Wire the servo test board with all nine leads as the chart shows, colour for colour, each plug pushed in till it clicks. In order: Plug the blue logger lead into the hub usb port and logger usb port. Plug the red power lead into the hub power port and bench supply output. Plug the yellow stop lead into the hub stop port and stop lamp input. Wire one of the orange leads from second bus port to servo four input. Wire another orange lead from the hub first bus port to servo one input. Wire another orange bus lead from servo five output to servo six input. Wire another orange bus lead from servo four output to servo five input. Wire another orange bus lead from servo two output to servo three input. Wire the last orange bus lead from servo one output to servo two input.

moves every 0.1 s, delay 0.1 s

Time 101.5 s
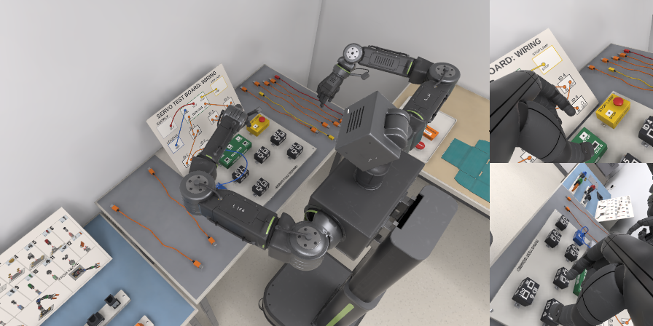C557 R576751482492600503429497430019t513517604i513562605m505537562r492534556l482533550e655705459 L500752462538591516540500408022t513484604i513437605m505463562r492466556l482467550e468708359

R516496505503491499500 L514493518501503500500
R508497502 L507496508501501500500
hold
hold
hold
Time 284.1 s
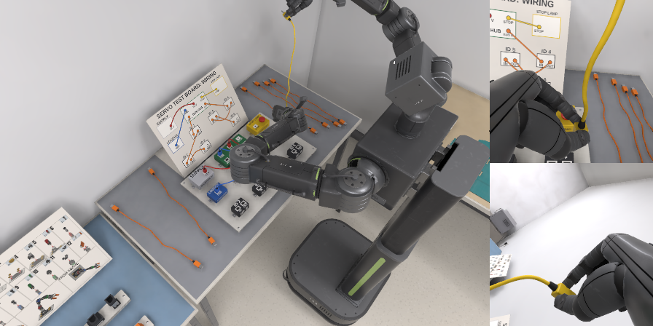C557 R533670499434571478450436442002t512527604i513547606m506538553r492536547l482535543e634693515 L538767485538568563590489458003t515472604i515453605m505462552r492465547l482465543e499718389

hold
Lt501487496i501514494
Lt500496499i500504499
Lt500501500i500499500
Lt500501500i500499500
Lt500502500i500498500
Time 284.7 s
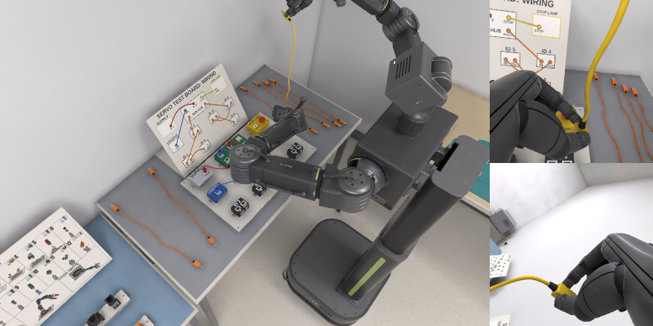C557 R533670500434571478450436442002t512527604i513547606m506538553r492536547l482535543e634693515 L538767485538568563590489458005t514474604i515451606m505462552r492465547l482465543e499718389

Lt500502500i500498500
Lt500506500i500492500m500501502r500500501l500500501
Lt499509500i499489500m500501505r500501503l500501503
Lt499506500m500502506l501503503
Lt499503500i498495500m500501506r500501505l500501503
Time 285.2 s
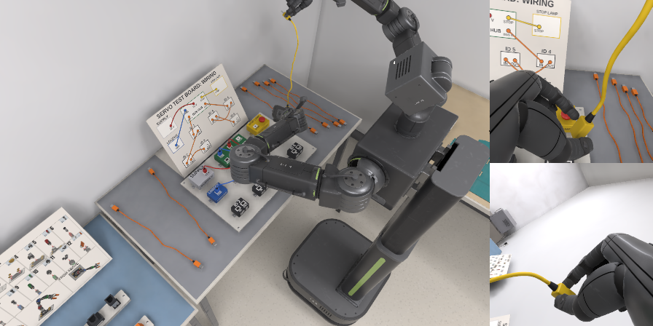C557 R533670500434571478450436442002t512527604i513547606m506538553r492536547l482535543e634693515 L538767485538568563590489458017t514482604i514442606m505463556r492465549l482466545e499718389

Lm500500505l500500503
Lr500500504l500500503
Ll501501503
Ll500500501
Ll500500501
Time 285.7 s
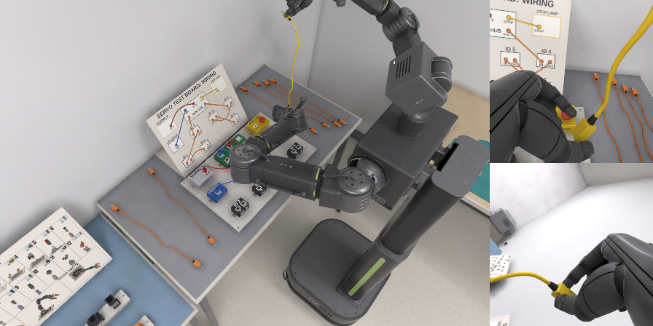C557 R533670500434571478450436442002t512527604i513547606m506538553r492536547l482535543e634693515 L538767485538568563590489458020t513483604i513439606m506464562r492466555l482467549e499718389

L499498496
L497497492
L494494485499500501500
Rt504521492 L491492480498501502500
L490491478495502504500
